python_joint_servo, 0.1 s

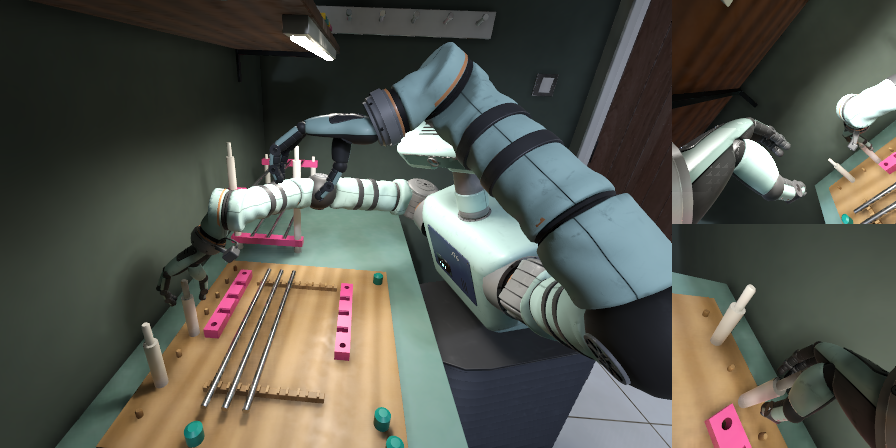R joints 119 26 -72 51 92 -85 73, 751 16 101, 0 0 -100, 100 9 0, 40, tips 12 13 105, 18 65 105, 3 66 105. L joints 143 83 -63 111 115 -101 86, 537 172 385, 41 -8 -91, -89 16 -42, 43, tips 9 -11 104, 18 -67 106, 4 -67 105. Torso joints 73. Base. Camera 576 566 512, -20 -88 -42, -98 20 4
right.servo_j([2.082, 0.461, -1.251, 0.883, 1.601, -1.489, 1.271])
right.gripper.move(0.040)
right.move_thumb(0.012, 0.013, 0.105)
right.move_index(0.018, 0.065, 0.105)
right.move_middle(0.003, 0.066, 0.105)
left.servo_j([2.490, 1.443, -1.092, 1.941, 1.999, -1.757, 1.496])
left.gripper.move(0.043)
left.move_thumb(0.009, -0.011, 0.104)
left.move_index(0.018, -0.067, 0.106)
left.move_middle(0.004, -0.067, 0.105)
torso.move(0.073)
base.move(0.000, 0.000, 0.000)

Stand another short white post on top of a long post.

right.servo_j([2.071, 0.460, -1.254, 0.891, 1.591, -1.479, 1.276])
right.move_index(0.018, 0.064, 0.106)
left.move_index(0.018, -0.066, 0.106)
left.move_middle(0.003, -0.066, 0.106)
